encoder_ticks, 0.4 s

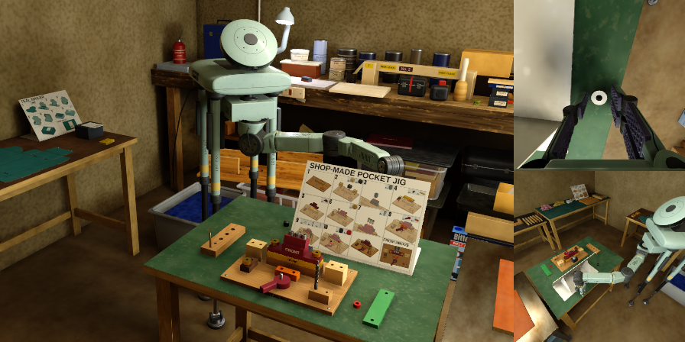R joints -55 97 90 56 85 94 126, 821 299 860, 0 0 -100, -79 61 0, 38. Torso joints 617. Base. Camera 2147 -677 1691, -88 32 -36, 33 94 2
1423,3147,3067,2687,3014,3116,3485,38,617,0,0,2048

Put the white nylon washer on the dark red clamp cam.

1425,3147,3067,2685,3014,3117,3486,0,617,0,0,2048
